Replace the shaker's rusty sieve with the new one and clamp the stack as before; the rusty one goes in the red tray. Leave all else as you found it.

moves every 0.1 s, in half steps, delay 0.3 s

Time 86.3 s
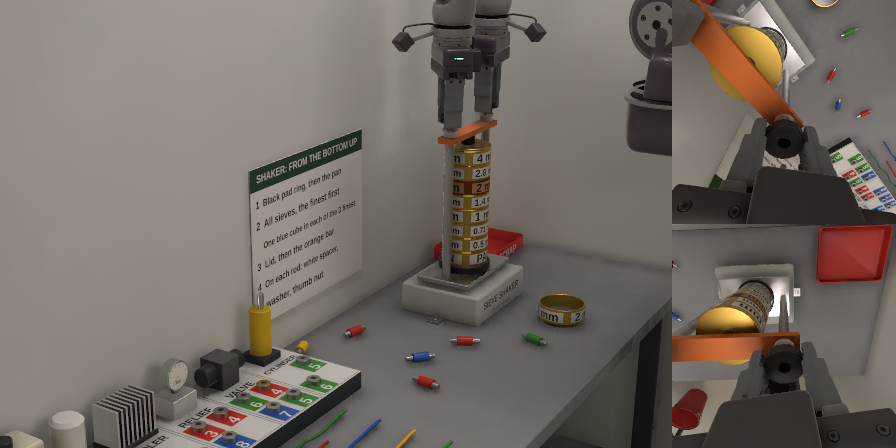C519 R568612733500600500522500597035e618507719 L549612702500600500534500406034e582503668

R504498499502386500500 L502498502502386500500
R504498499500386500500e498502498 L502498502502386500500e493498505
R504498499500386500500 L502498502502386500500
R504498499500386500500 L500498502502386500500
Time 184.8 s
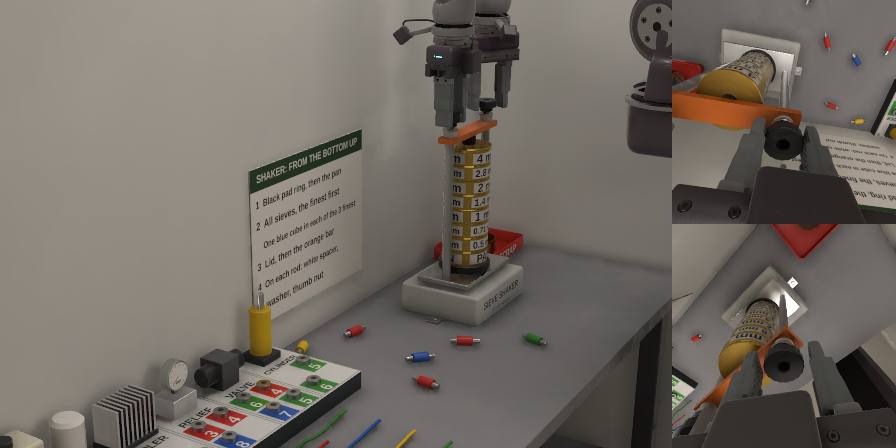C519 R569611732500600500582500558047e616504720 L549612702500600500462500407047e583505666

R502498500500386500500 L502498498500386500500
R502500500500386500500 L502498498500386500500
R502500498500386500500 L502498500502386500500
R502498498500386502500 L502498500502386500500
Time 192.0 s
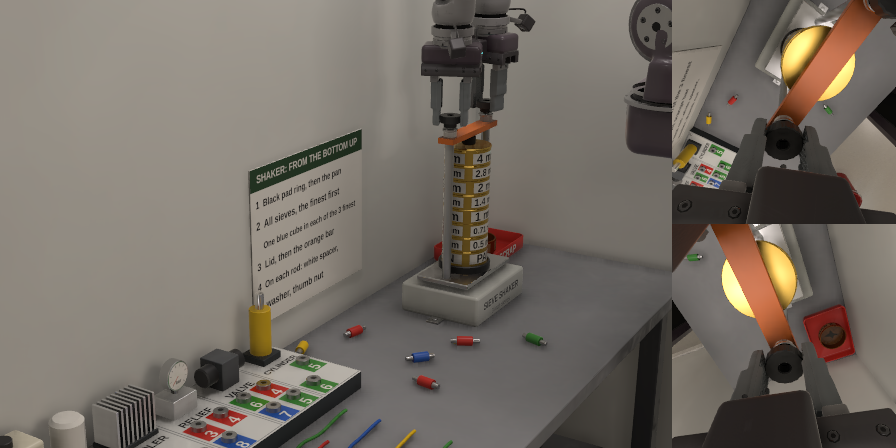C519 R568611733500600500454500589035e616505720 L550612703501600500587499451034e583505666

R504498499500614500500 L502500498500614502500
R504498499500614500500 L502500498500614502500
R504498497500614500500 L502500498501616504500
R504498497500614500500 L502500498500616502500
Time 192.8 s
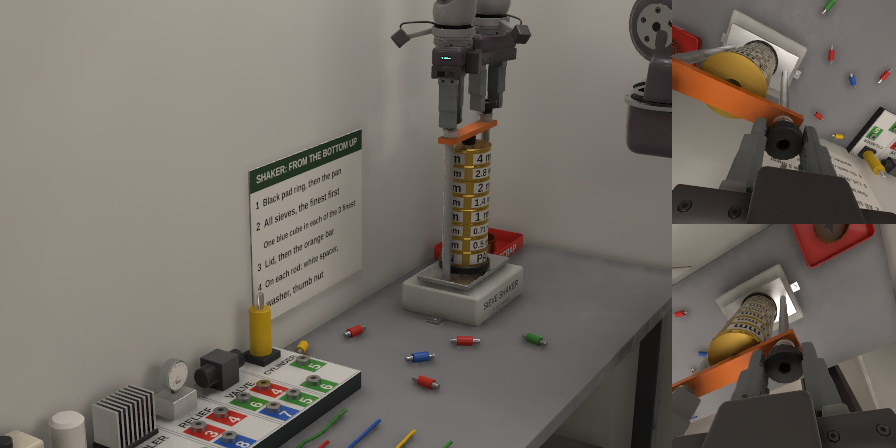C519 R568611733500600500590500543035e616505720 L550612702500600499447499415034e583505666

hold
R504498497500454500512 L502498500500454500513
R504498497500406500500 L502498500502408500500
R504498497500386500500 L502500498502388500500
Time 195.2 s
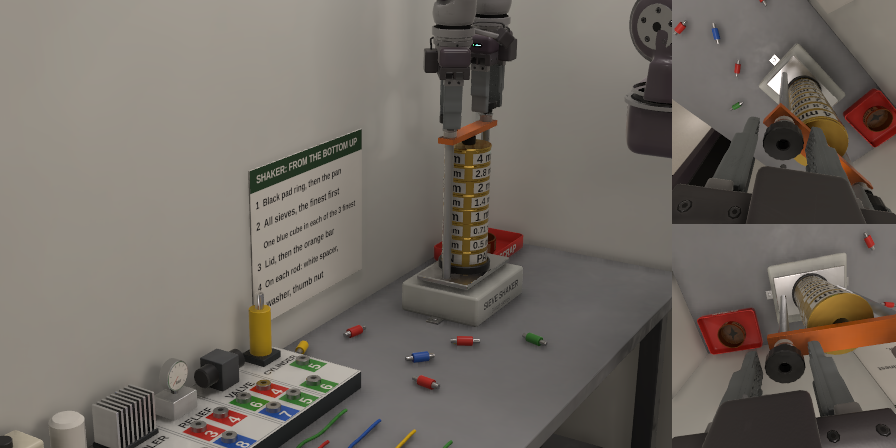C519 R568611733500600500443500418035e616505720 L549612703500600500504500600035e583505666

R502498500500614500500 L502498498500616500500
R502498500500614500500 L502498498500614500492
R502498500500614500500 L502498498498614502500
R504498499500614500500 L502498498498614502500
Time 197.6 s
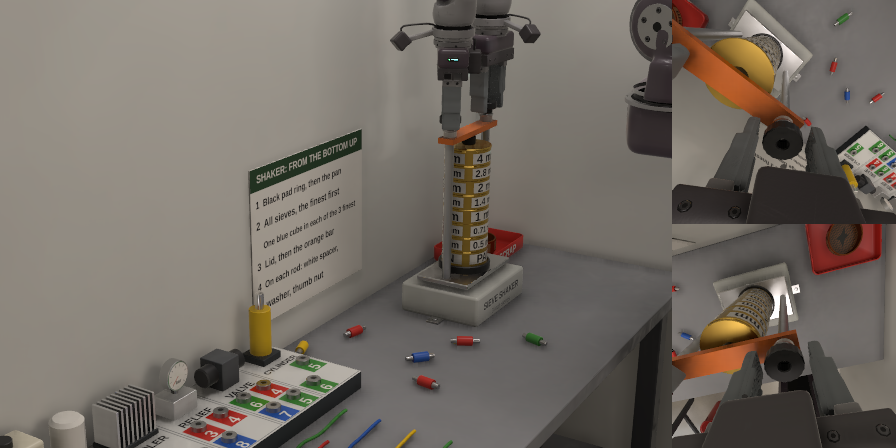C519 R569611733500600500542500591047e617505720 L550612702500600500513500401047e583505666

R502498498500386500500 L502498498502386500500
R502498498500386500500 L502498500502386500500
R502500498500386500500 L502500500500386498500
R502500500502386500500 L502500500500386498500
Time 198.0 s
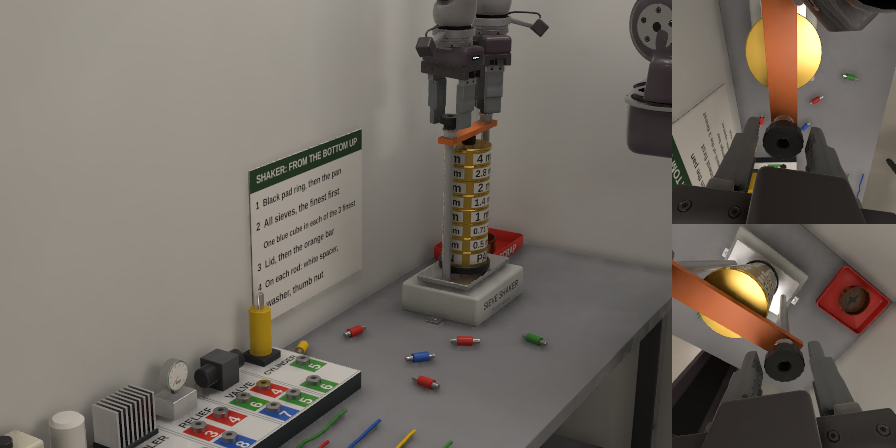C519 R568611733500600500452500588047e617505720 L549612702499600500588501453047e583505666

R502498500502386502500 L502498500502386500500
R502498500500386500500 L502498498502386500500
R502498500500386500500 L504498497500386500500
R502498500500386500500 L502498498500388500500
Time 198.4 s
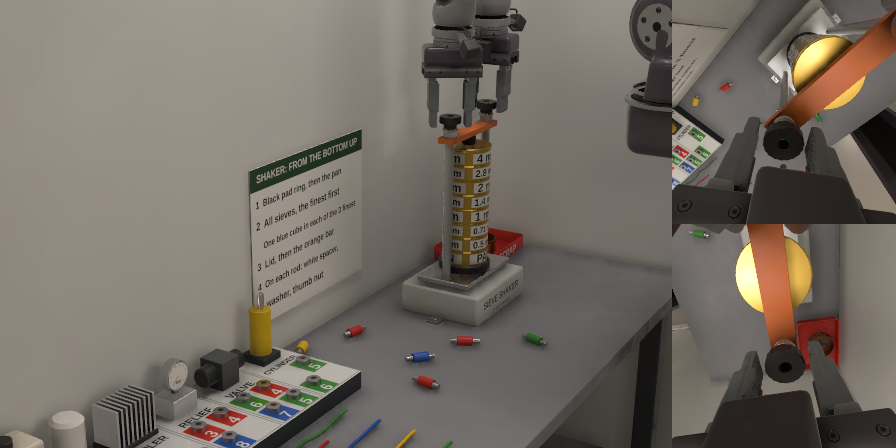C519 R568612733500600500403500523047e617505720 L549612703500600500594500534047e583505666

R502498498500386500500 L502498500502388500500
R502498498500386500500 L502498500502386500500
R502498498500394500500 L502498500500392498500
R504498499500434500500 L502498500500432498500
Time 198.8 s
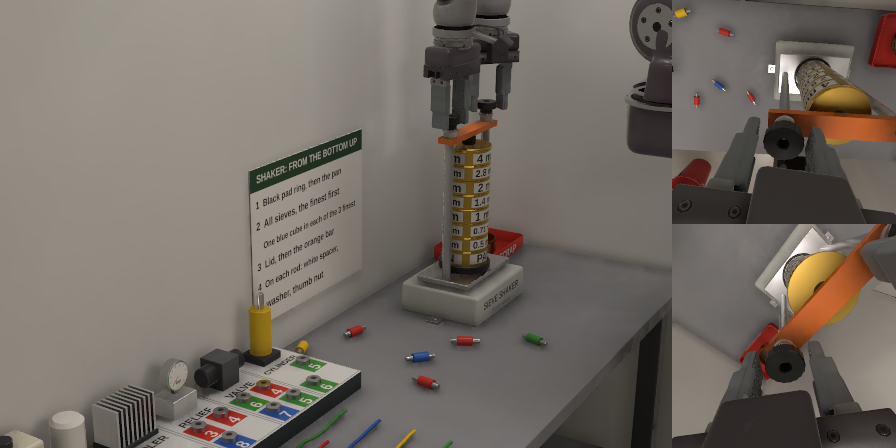C519 R568612733500600500413500452047e616505720 L549612702500600500548500588047e583505666

R502498500500474502500
hold
L502498498500500502500
R502498500500502500500
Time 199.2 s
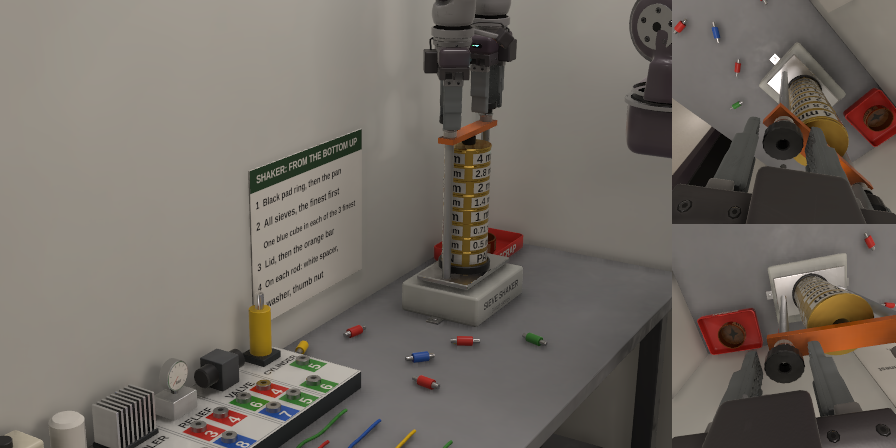C519 R568611733500600500448500415047e617505720 L549612703500600499499501600047e583505667

hold
R502498500500508500483 L502498500500508500483
R502500498500546500500 L502498500500548500500
R502500498500588500500 L502498498500588500500
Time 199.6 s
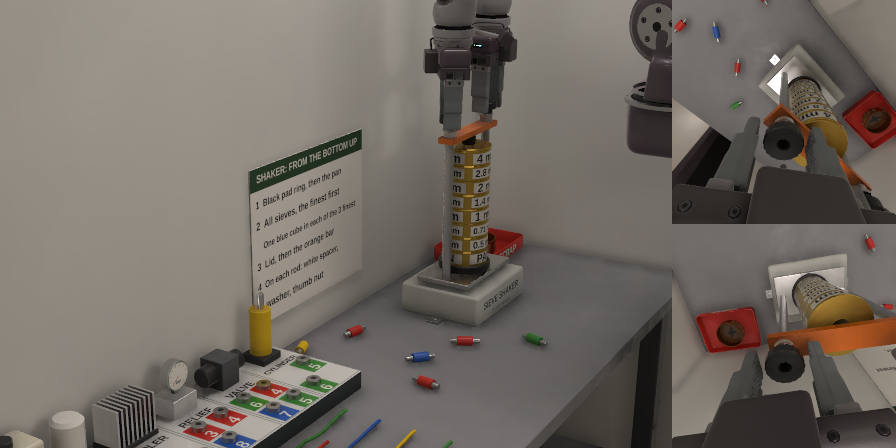C519 R568611733500600500447500415047e617505720 L549612702500600500498500600047e583505666

R504500499500610500492 L502498498500610500500
R504500499500614500500 L502498498500614500491
R504500499500614500500 L502498498500614500500
R504500499500614500500 L502498498498614500500
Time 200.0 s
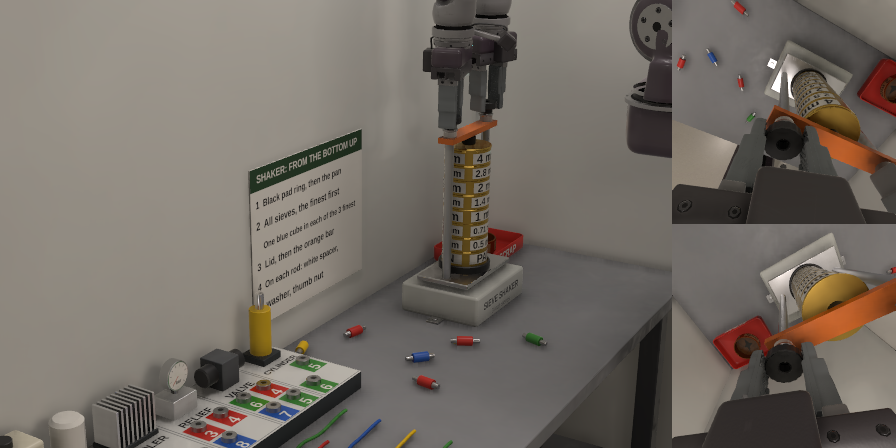C519 R568611733500600500407500463035e617505720 L549612703500600500559500581035e583505666

R504500499500614500500 L502498498498614502500
R504500499500614500500 L502498498500614502500
R504500499500614500500 L502498498500614502500
R504500499500614502500 L502498498498614502500
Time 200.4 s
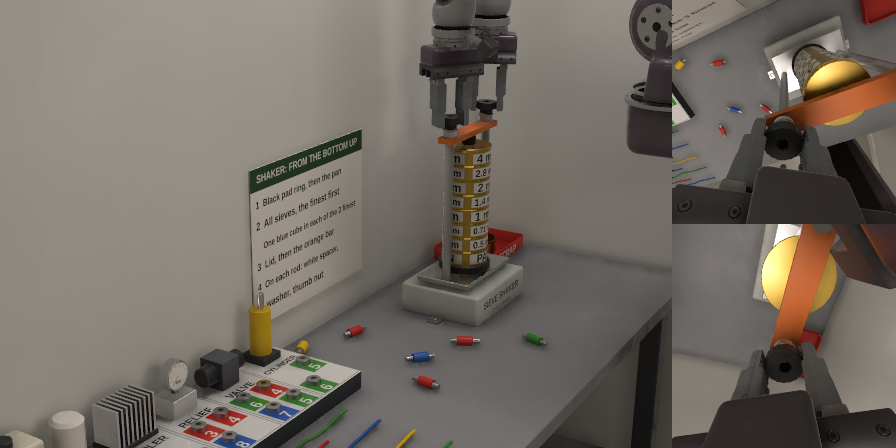C519 R568612733500600500406500535035e616505720 L549612703501600500598499521035e583505666

R504500499500614502500 L502498498498614502500
R504500499500614500500 L502498498500614502500
R504500499500616500500 L502498498500614502500
R504500499500614500500 L502498498500614502500
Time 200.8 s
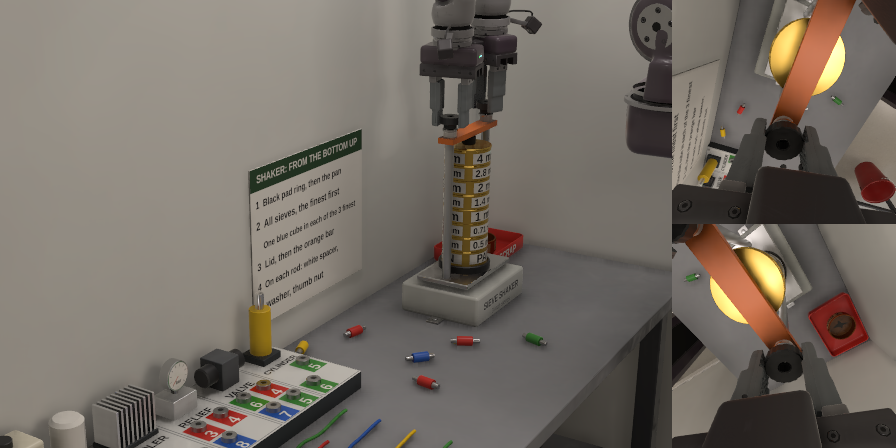C519 R568612733500600500463500593035e617505720 L550612703501600500581499442035e583505666

R504500497500614500500 L502498498500614502500
R504500497500614500500 L502498498500614502500
R504500497500614502500 L502498498502614502500
R504500497500606502500 L502498498502608502500
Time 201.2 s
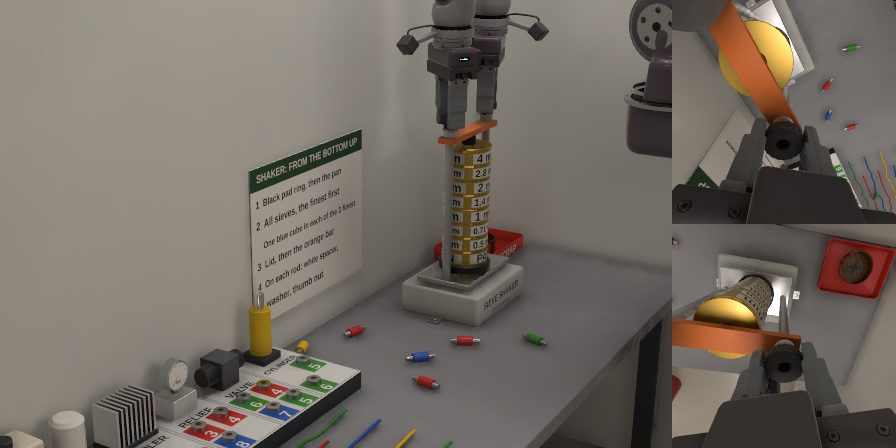C519 R568612733500600500554500584035e616505720 L550612702501600499501499400035e583505667

R504500497498568500500 L502498500502568502500
R504498497498518500512 L502498500502518502512
R504498497500458500500 L502498500502458502500
R502498498500412500500 L502498500502412500500
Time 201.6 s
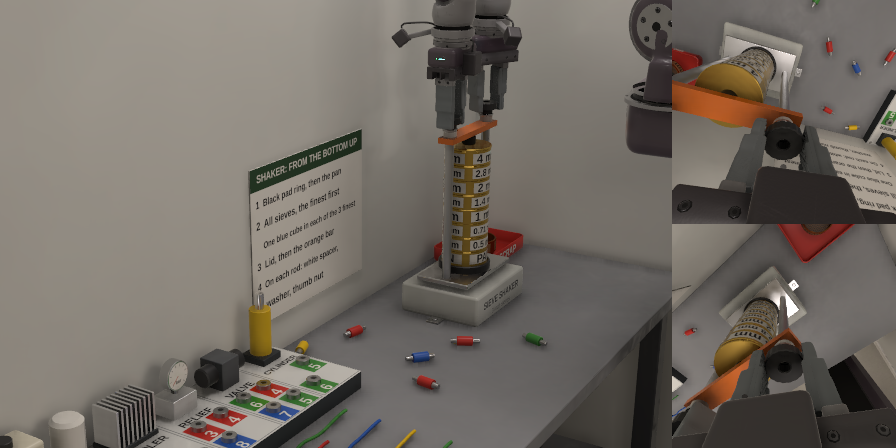C519 R568612733500600500592500540035e616505720 L550612702500600499444500417035e583505666

R502498500500390500500 L502498498500390500500
R502500500500386500500 L500500498500386500500
R502500500500386500500 L502500500502386500500
R502498500500386500500 L502498500502386500500
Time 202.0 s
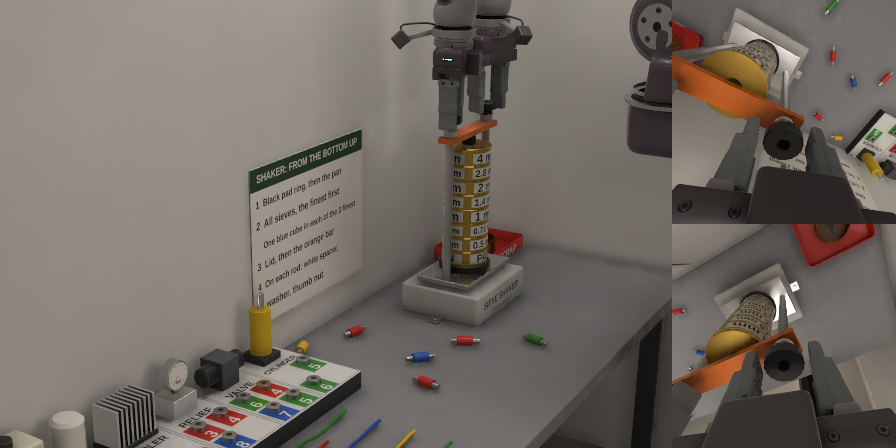C519 R569612732500600500560500580047e616505720 L550612702500600500492500400047e583505666

R502498500500386500500 L502498500500386500500
R502498498500386500500 L502498500500386498500
R502498498500386500500 L502498498502386498500
R502498500500386500500 L502498498502386500500
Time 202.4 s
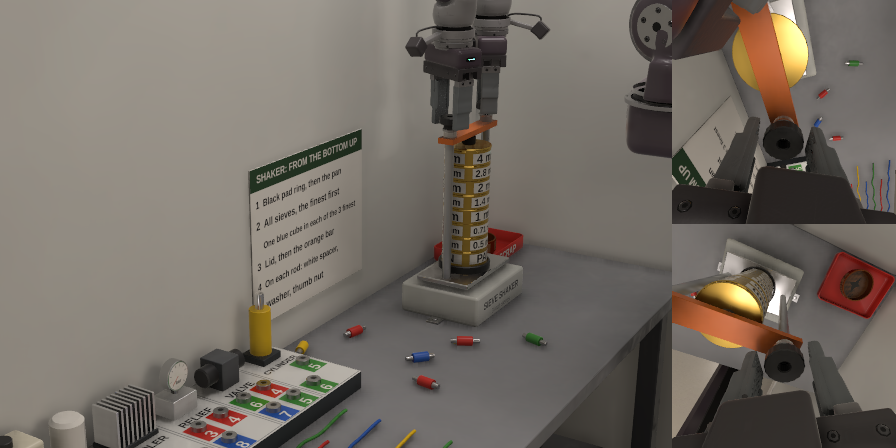C519 R569612733500600500471500596047e617505720 L549612702500600500576500435047e583505666

R502498500500386500500 L502498498500386500500
R502498500500386500500 L504498499500386500500
R502498498500386500500 L502498500500386500500
R502498498500386502500 L502498500500386498500
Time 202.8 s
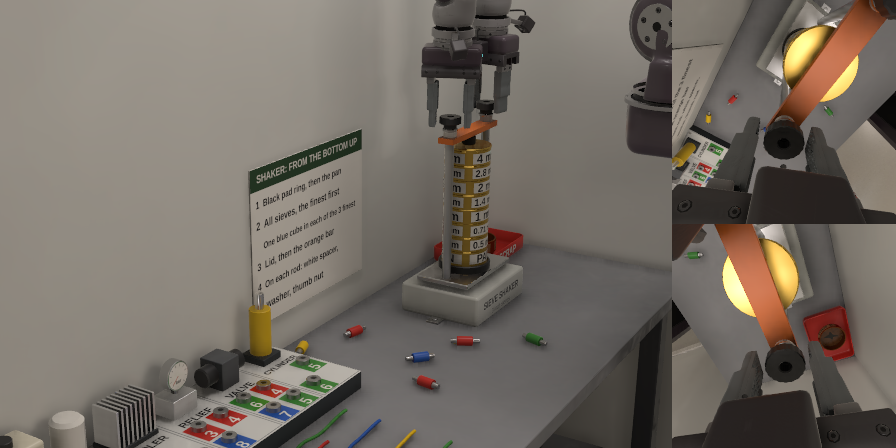C519 R568612733500600500410500543047e616505720 L549612702500600500599500513047e583505666

R502498500500386502500 L502498500502386498500
R502498500502386500500 L502498498502386500500
R502498500502386500500 L502500498500386500500
R502498498500394500500 L502500500500394500500
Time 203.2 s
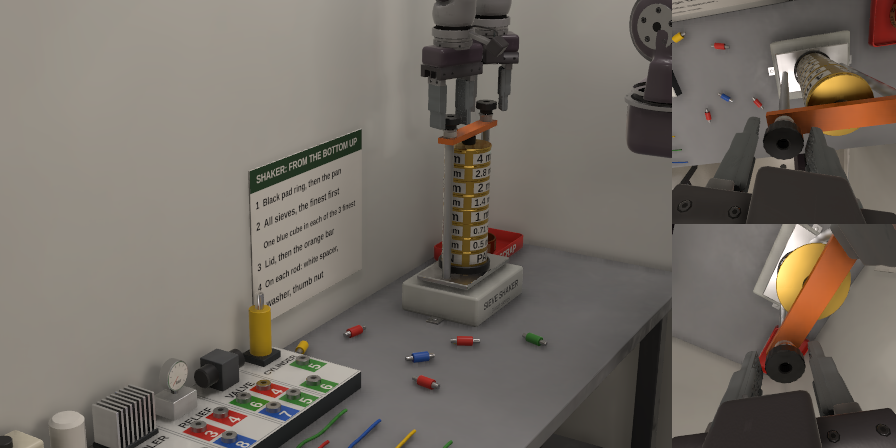C519 R568612733500600500408500461047e617505720 L549612703500600500556500583047e583505666

R502500500500432500500 L502498500500432500500
R502500500500482500479 L502498500500482500479
R502498500500538502500 L502498500500538500500
R502498498500578502500 L502498498500578500500
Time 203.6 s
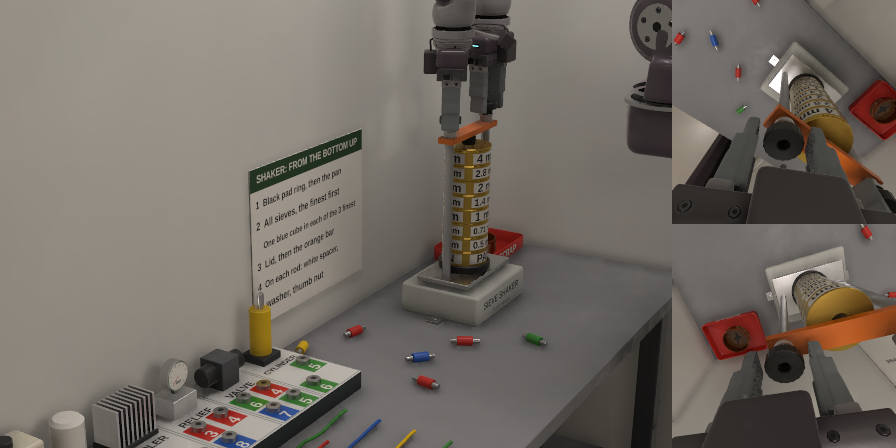C519 R568612733500600500447500415047e616505720 L549612702500600499499501600046e583505667

R502498500500598500500 L502498498500598500500
R502498500498602500500 L502498498500602502500
R502498500500602500500 L502498498500602502500
R502498500500600500500 L502498498500600500500
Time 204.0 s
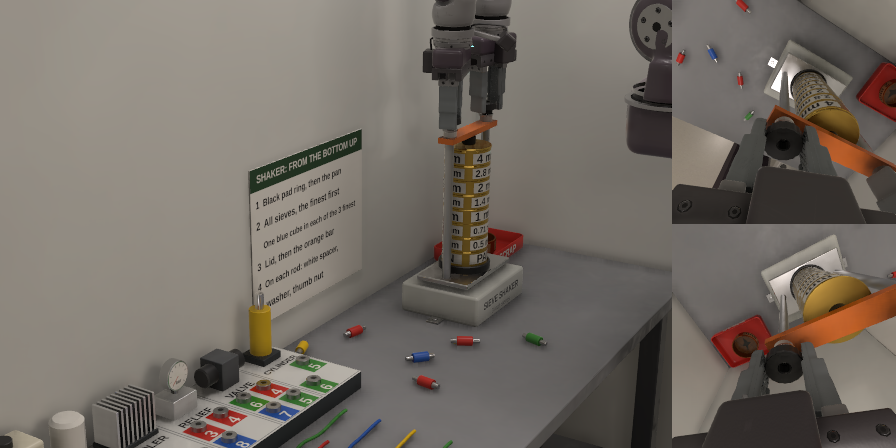C519 R568612733500600500410500457034e616505720 L549612703500600500552500585035e583505667

R504498499500600500500 L502498498500600500500
R504498499500600500500 L502498498498600502500
R504498499500602502500 L502498498498602502500
R504498499500602502500 L502498498498602502500
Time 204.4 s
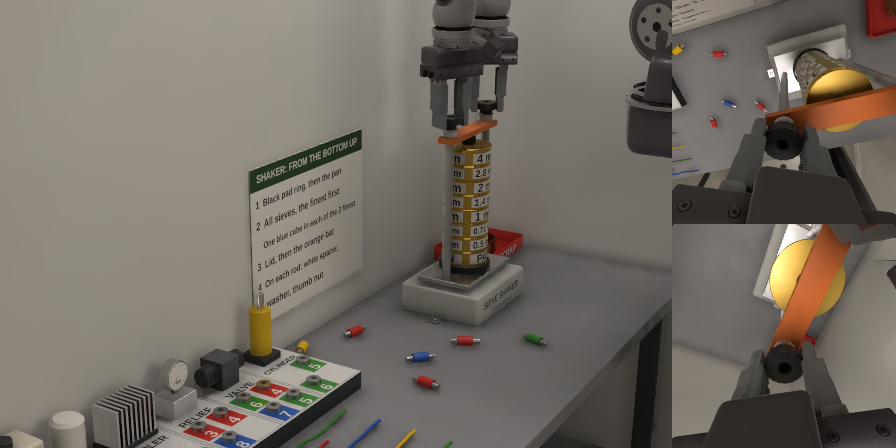C519 R568612733500600500402500520034e616506720 L549613703500600500593500536035e583505666

R504498499500600500500 L502498498498600502500
R504498499500600500500 L502498498500600502500
R504498499500602500500 L502498498500602502500
R504498499500602500500 L502498498500602502500
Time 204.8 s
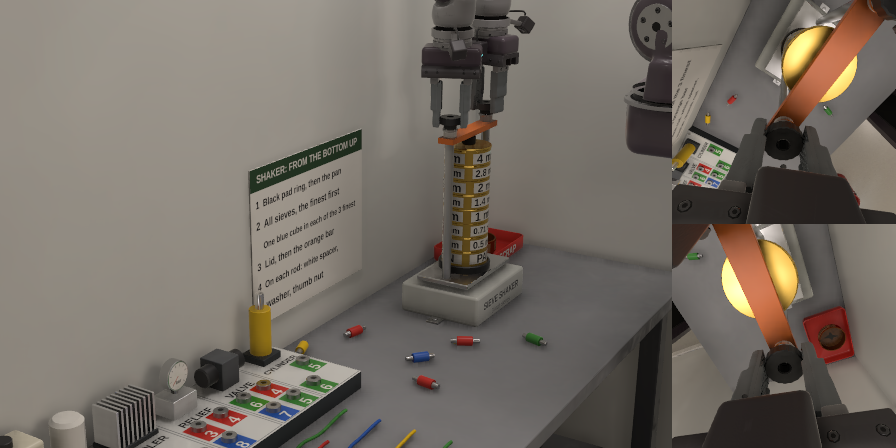C519 R568612733500600500449500586034e617505720 L550613703501600500590499456035e583505666

R504498499500600500500 L502498498500600502500
R504498499500594500500 L502498498500594502500
R504498499500560500500 L502498498500560502500
R504498497500524500500 L502498498500524502500
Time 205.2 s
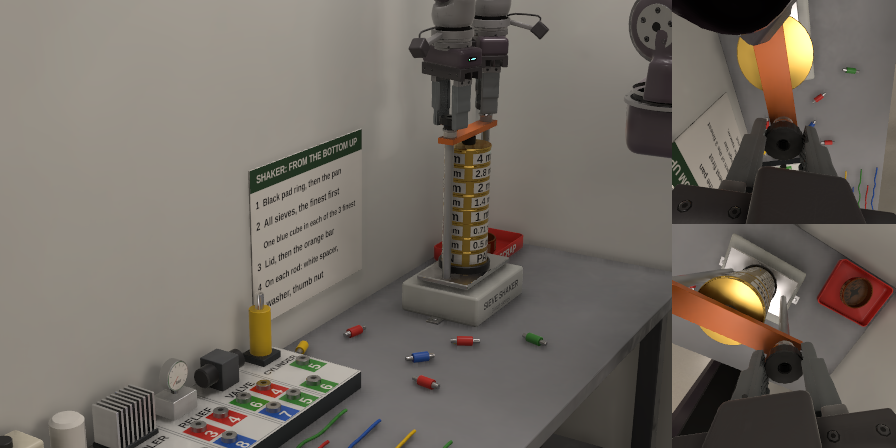C519 R568612733500600500519500598034e617505720 L550613703501600500537499407035e583505667

hold
hold
hold
hold
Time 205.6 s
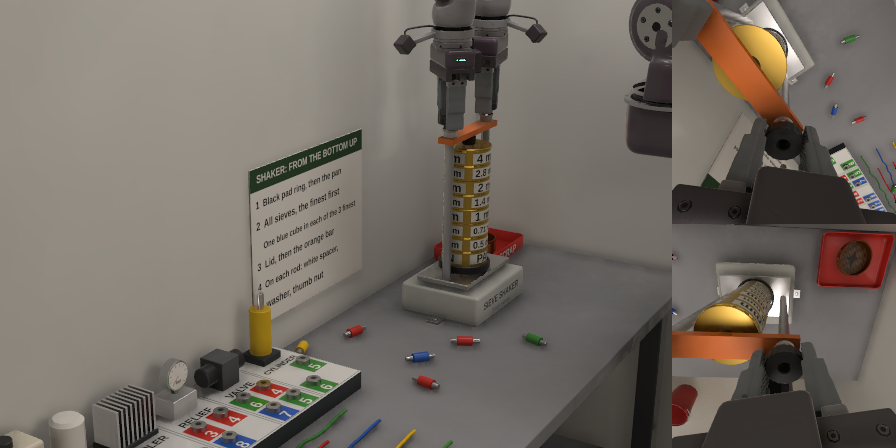C519 R568612733500600500537500593034e616505720 L550613703501600499520499402035e583505667

R504498497500500500526 L502498498500502502525
hold
hold
hold
hold
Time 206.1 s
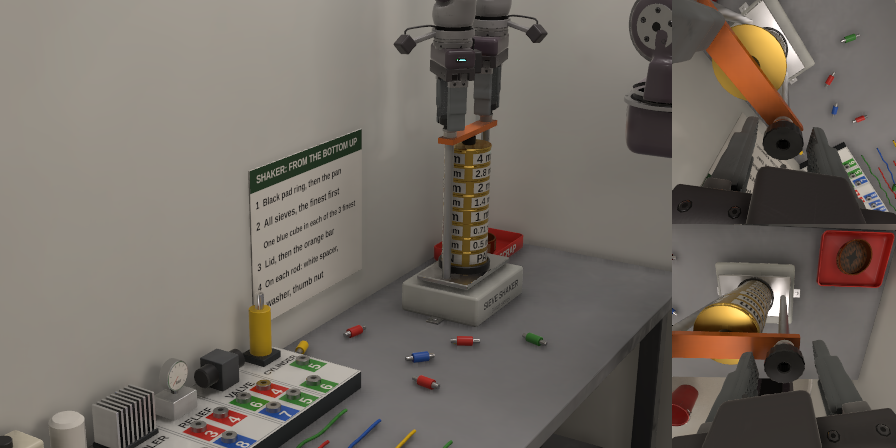C519 R569612732500600500537500593060e617505720 L550613702500600499520499402060e583505667

hold
R502492500 L502494500
R502482500 L502484500
R504466499 L502466498
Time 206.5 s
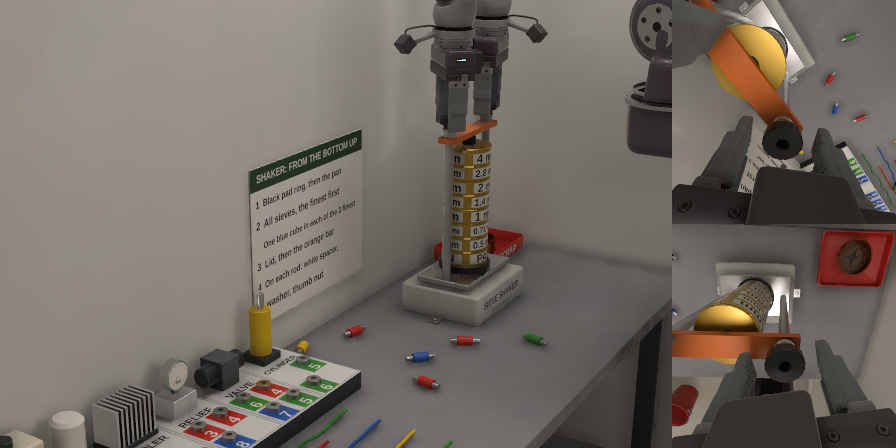C519 R568612733500600500537500593060e616505720 L550613702500600499519499402060e583505667

R506448499 L504448497
R520442499500500500534 L509442480500500500534
R547448502 L517448455
R574462504 L525460429
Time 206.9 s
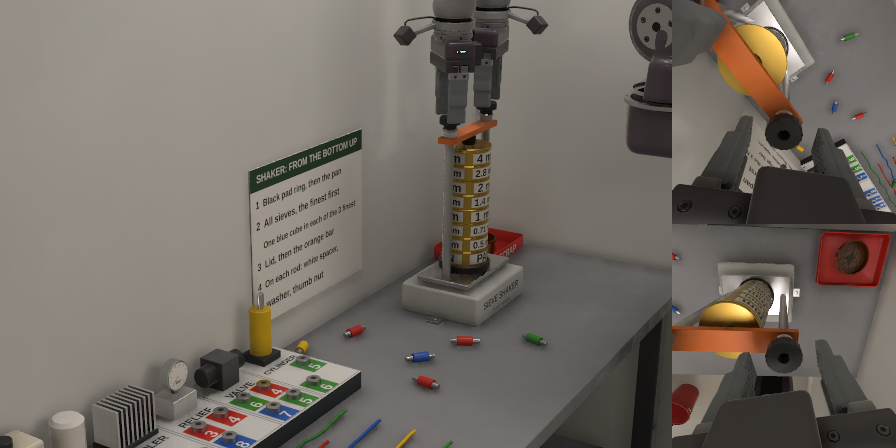C519 R569604733500600500537500593060e620502719 L550605702500600500519500402060e585502664

R592472505 L530472412
R594480505 L530482412
R584486506 L527486420
R564490506 L520490440
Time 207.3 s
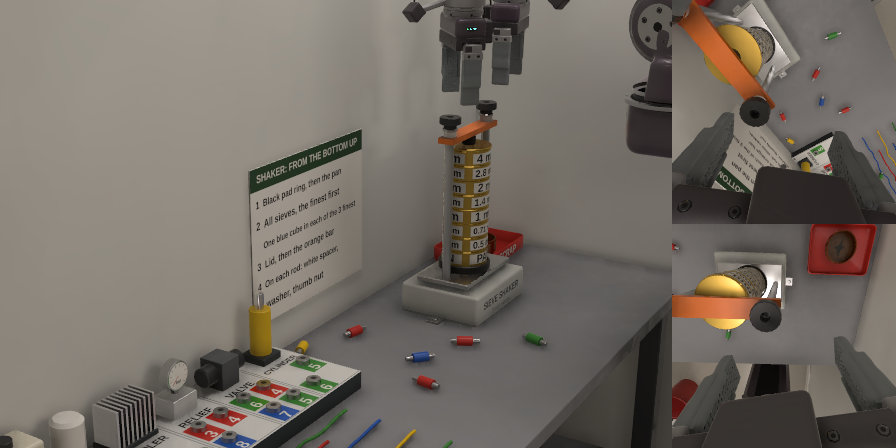C519 R582597734499600500537500593094e632493718 L554598689499600500519500402094e591493653

R543494503 L513494459
R525496502 L508496476
R510498500
hold
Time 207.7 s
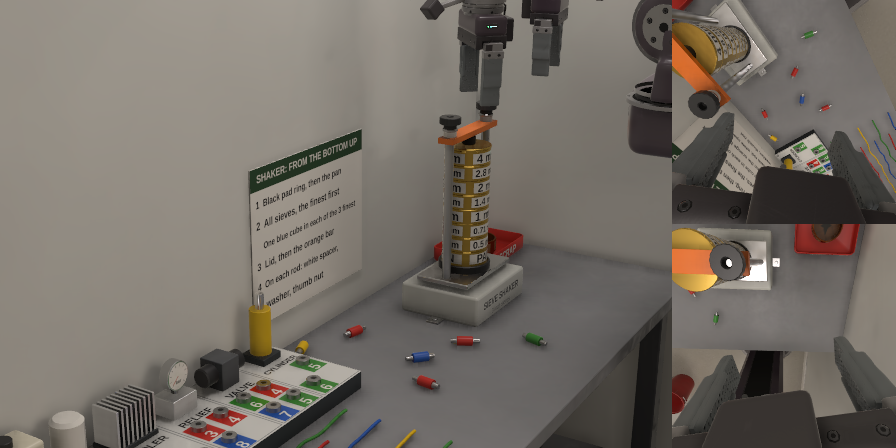C519 R596594735499600500537500593094e643489717 L559595676500600500519500402094e597489645

hold
hold
hold
hold
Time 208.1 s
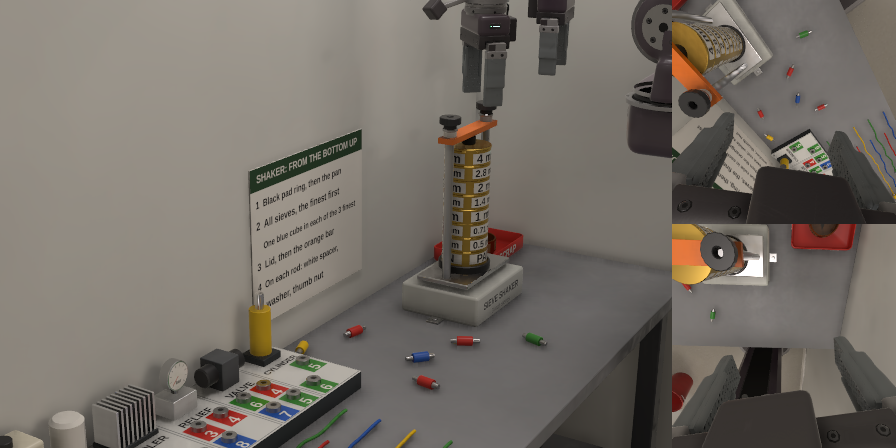C519 R597594735500600500537500593094e643488716 L559595675500600500519500402094e597489644

hold
hold
hold
hold
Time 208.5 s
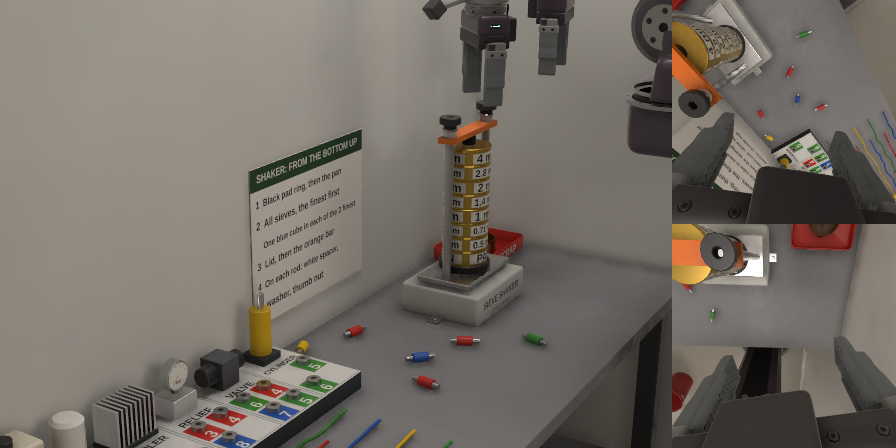C519 R597594735500600500537500593094e643488716 L559595675500600500519500402094e597489644

hold
hold
hold
hold
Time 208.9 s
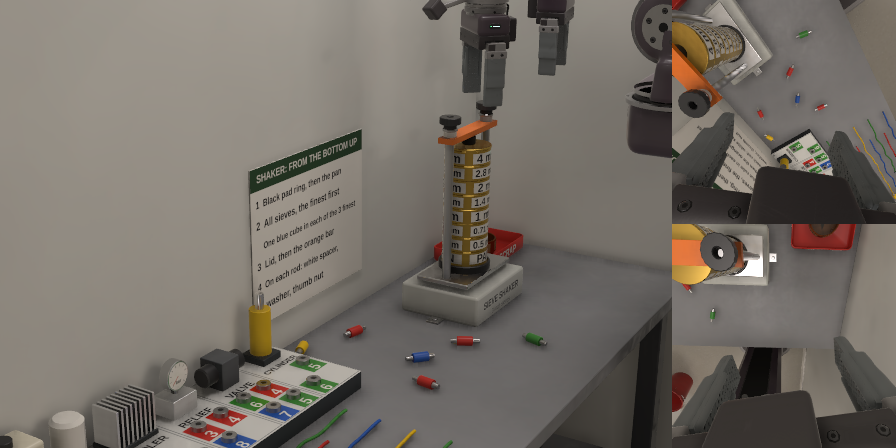C519 R597594735500600500537500593094e643488716 L559595675500600500519500402094e597489644

done
